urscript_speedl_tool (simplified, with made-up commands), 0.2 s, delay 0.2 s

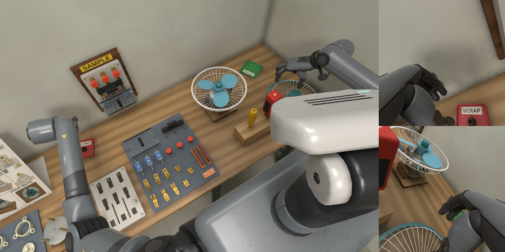R 344 785 641, -1 100 0, -82 -1 57, 75, tips 16 1 124, 28 92 125, 6 93 124, -13 40 66. L -555 779 431, 0 100 1, 66 1 -75, 40, tips 17 -19 123, 26 -75 125, 6 -75 125, -13 -40 67. Base. Camera 928, -8 87 50, 100 9 0

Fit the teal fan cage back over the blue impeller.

right: speedl(in_tool([-0.040, -0.055, 0.111, -0.01, 0.01, 0.03]), a=5)
right: rq_move(56)
right: set_thumb([0.000, 0.000, 0.000])
right: set_index([0.000, 0.000, 0.000])
right: set_middle([0.000, 0.000, 0.000])
right: set_ring([0.000, 0.000, 0.000])
left: speedl(in_tool([0.000, 0.000, 0.000, 0.00, 0.00, 0.00]), a=5)
left: rq_move(150)
left: set_thumb([0.000, 0.000, 0.000])
left: set_index([0.000, 0.000, 0.000])
left: set_middle([0.000, 0.000, 0.000])
left: set_ring([0.000, 0.000, 0.000])
set_base([0.000, 0.000, 0.00])
